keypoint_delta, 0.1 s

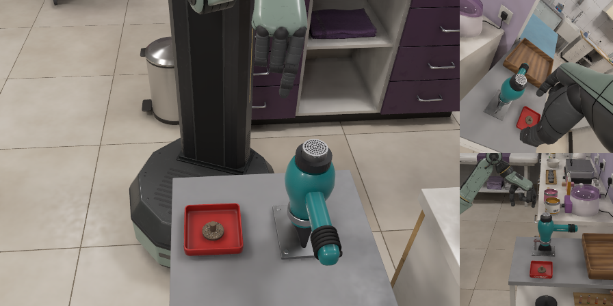R 90 443 674, 0 100 0, -1 0 -100, 51, tips 19 8 149, 19 104 150, 8 52 89, -13 49 80. Base. Camera 747, 0 68 73, 100 0 0

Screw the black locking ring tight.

done
